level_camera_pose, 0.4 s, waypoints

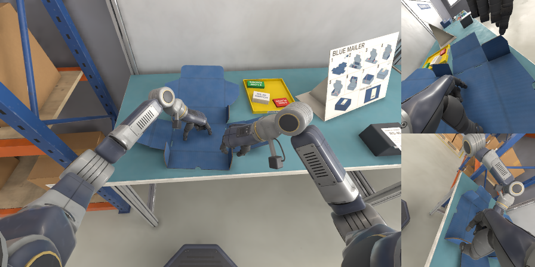R 107 508 318, 3 99 14, -98 0 21, 16, tips 15 25 125, 15 68 125, 7 44 74, -10 40 66, -21 39 60. L -11 595 459, 3 100 -8, -96 1 -27, 66, tips 15 10 123, 16 -100 125, 6 -44 74, -10 -40 66, -21 -39 60. Base. Head 0 52. Camera 1509, 0 79 62, 100 0 0
R527627330503599514402500521016t500500500i500500500m500500500r500500500l500500500 L497649365503600492404501473066t500500500i500500500m500500500r500500500l500500500 B500500500 E500500

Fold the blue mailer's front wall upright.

R527634331503599514402500521016t500500499r500500499 L496652364500600491404497473051t502496501i499511503m500500501r500500499
